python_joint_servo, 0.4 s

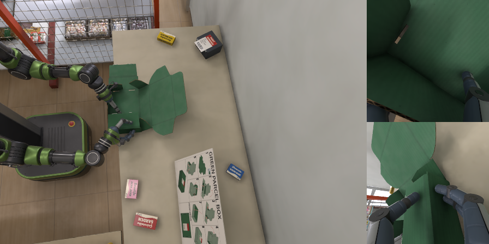R joints 10 3 89 94 -64 59, 640 -141 876, 74 46 -49, -3 -71 -71, 35, tips 0 -24 142, 12 21 144, -12 36 146. L joints -17 6 100 26 -69 137, 540 30 810, 10 -3 -99, 54 -84 8, 126, tips 0 75 146, 12 -74 147, -12 -74 147. Torso joints 596. Base. Camera 749 -534 2103, 12 30 -95, 99 -14 8
right.servo_j([0.179, 0.046, 1.549, 1.644, -1.116, 1.025])
right.gripper.move(0.035)
right.move_thumb(0.000, -0.024, 0.142)
right.move_index(0.012, 0.021, 0.144)
right.move_middle(-0.012, 0.036, 0.146)
left.servo_j([-0.302, 0.105, 1.740, 0.457, -1.200, 2.398])
left.gripper.move(0.126)
left.move_thumb(0.000, 0.075, 0.146)
left.move_index(0.012, -0.074, 0.147)
left.move_middle(-0.012, -0.074, 0.147)
torso.move(0.596)
base.move(0.000, 0.000, 0.000)

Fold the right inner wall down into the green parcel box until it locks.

right.servo_j([0.175, 0.048, 1.544, 1.646, -1.111, 1.025])
right.gripper.move(0.063)
right.move_thumb(0.000, -0.041, 0.145)
right.move_index(0.012, 0.041, 0.147)
right.move_middle(-0.012, 0.041, 0.147)
left.servo_j([-0.307, 0.118, 1.716, 0.442, -1.226, 2.397])
left.gripper.move(0.117)
left.move_thumb(0.000, 0.065, 0.150)
left.move_index(0.012, -0.075, 0.147)
